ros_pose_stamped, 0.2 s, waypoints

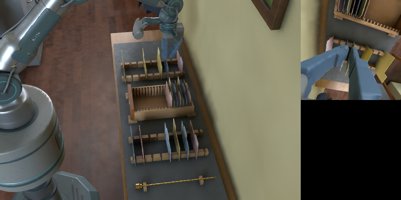R 658 137 154, -2 -1 -100, -99 13 2, 8. Base. Camera 305 -898 1041, 18 66 -73, 97 -26 1
pose: {position: {x: 0.6575, y: 0.1371, z: 0.1538}, orientation: {x: 0.659, y: -0.752, z: -0.003, w: 0.008}}
gripper: {position: 0.0080}
base: {forward: 0.0000, left: 0.0000, turn_left: 0.000}

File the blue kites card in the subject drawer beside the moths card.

pose: {position: {x: 0.6673, y: 0.1811, z: 0.1372}, orientation: {x: 0.660, y: -0.752, z: -0.004, w: 0.004}}
gripper: {position: 0.0090}
